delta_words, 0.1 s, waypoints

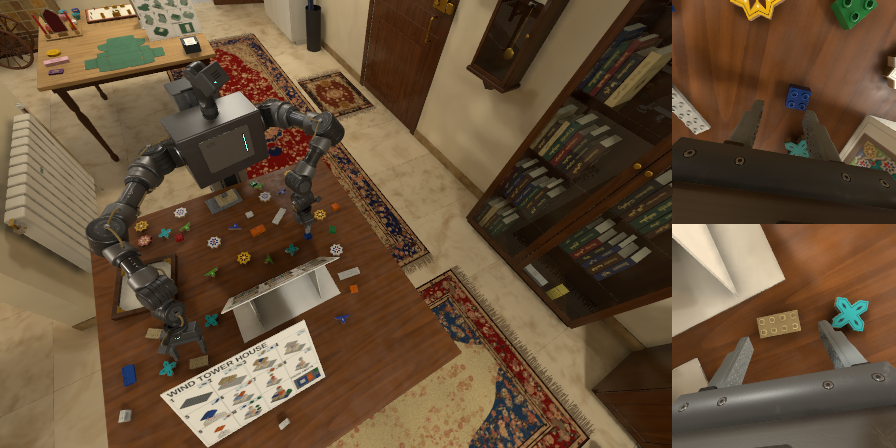R -457 1084 165, 12 88 -45, -96 0 -26, 80. L -94 1087 704, 0 100 1, 53 1 -85, 48. Base. Camera 1156, 4 83 55, 100 -5 0

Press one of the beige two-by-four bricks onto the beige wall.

R left 4 up 1 away 1 tipaway 0 L left 2 up 2 away 1 B513500502
